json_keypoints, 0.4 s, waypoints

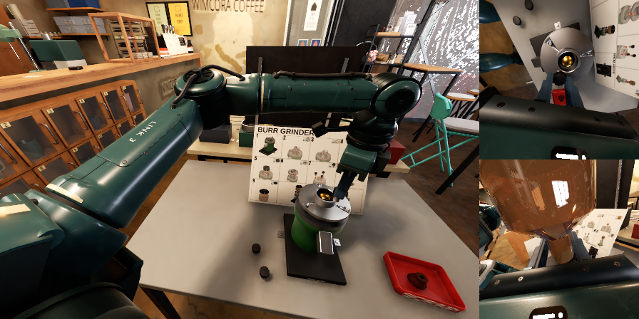R 478 -301 313, 17 98 1, 98 -17 0, 42. L 469 -28 249, -1 1 -100, 99 -17 -1, 24. Base. Head 29 35. Camera 107 42 529, 72 39 -57, 48 -88 0
{"right": {"points": [457.1, -419.0, 311.9, 447.7, -295.4, 312.5, 508.5, -306.2, 312.8]}, "left": {"points": [469.6, -29.0, 368.6, 490.5, -31.7, 248.5, 447.5, -24.4, 248.8]}, "base": [0.0, 0.0, 0.000], "head": [0.501, 0.606]}

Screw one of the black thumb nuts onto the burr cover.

{"right": {"points": [457.0, -418.7, 312.3, 452.5, -296.0, 313.1, 503.5, -305.1, 313.3]}, "left": {"points": [477.2, -52.4, 353.8, 494.2, -53.6, 233.7, 459.2, -51.4, 233.9]}, "head": [0.499, 0.605]}
